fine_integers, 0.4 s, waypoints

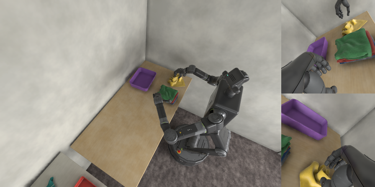R 453 -338 162, 11 -2 -99, 97 -20 11, 30, tips 15 25 124, 21 69 126, 4 70 125, -13 71 122, -28 73 109. L 492 93 202, 6 -13 -99, -42 89 -14, 41, tips 15 -19 124, 21 -75 125, 4 -74 125, -12 -75 122, -28 -77 109. Base. Camera 247 879 1383, 29 -52 -80, -87 -49 0
45294,-33787,16219,23710,19296,1105,3005,1468,2464,12385,2073,6948,12550,411,6988,12502,-1256,7087,12192,-2803,7297,10904,49216,9346,20243,-6809,30290,-2148,4065,1483,-1902,12424,2098,-7487,12495,400,-7447,12493,-1243,-7497,12162,-2773,-7702,10913,0,0,0

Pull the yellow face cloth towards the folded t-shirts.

37235,-38432,8811,25997,16445,645,3170,1467,2315,12411,2071,7003,12563,411,6998,12565,-1258,7046,12194,-2796,7253,10904,49152,9340,20277,-6811,30281,-2145,4093,1499,-1866,12426,2105,-7508,12493,403,-7498,12497,-1259,-7420,12169,-2765,-7681,10906,0,17,0
